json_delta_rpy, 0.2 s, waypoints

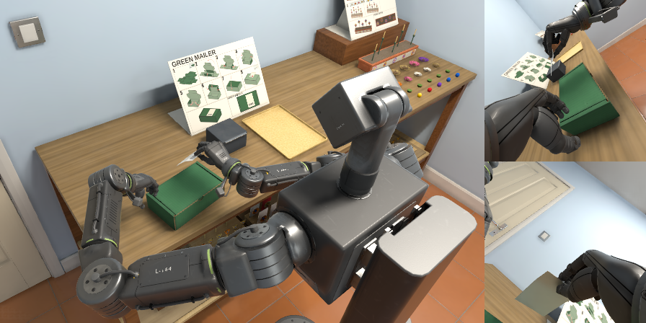R 558 43 985, 84 14 -53, 52 9 85, 0, tips 12 34 104, 20 42 105, 5 43 104, -8 34 48, -18 34 44. L 538 236 917, 3 -9 -100, -42 90 -9, 41, tips 12 -12 104, 18 -66 105, 3 -66 105, -10 -67 102, -23 -69 92. Base. Camera -204 517 1770, 56 -48 -67, -61 -79 5

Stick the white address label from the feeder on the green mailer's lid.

{"right": {"position": {"x": -15.2, "y": 42.2, "z": -15.5}, "rotation": {"roll": 0.6, "pitch": -2.8, "yaw": 0.4}, "thumb": {"thumb_x": 2.1, "thumb_y": 13.9, "thumb_z": -5.4}, "index": {"index_x": -2.6, "index_y": -8.1, "index_z": -3.5}, "middle": {"middle_x": -0.4, "middle_y": -5.7, "middle_z": -2.9}, "ring": {"ring_x": -0.1, "ring_y": -0.3, "ring_z": 0.5}, "little": {"little_x": 0.3, "little_y": 0.0, "little_z": 0.0}}, "left": {"position": {"x": 1.2, "y": -0.9, "z": -0.9}, "rotation": {"roll": 0.2, "pitch": -0.2, "yaw": 0.1}, "thumb": {"thumb_x": 0.1, "thumb_y": 0.3, "thumb_z": 0.0}, "index": {"index_x": 0.0, "index_y": 0.5, "index_z": 0.0}, "middle": {"middle_x": 0.0, "middle_y": -0.2, "middle_z": 0.0}, "ring": {"ring_x": 0.0, "ring_y": 0.1, "ring_z": 0.0}, "little": {"little_x": -0.1, "little_y": -0.6, "little_z": 0.1}}, "base": {"forward": 0.1, "left": 0.1, "turn_left": 0.0}}
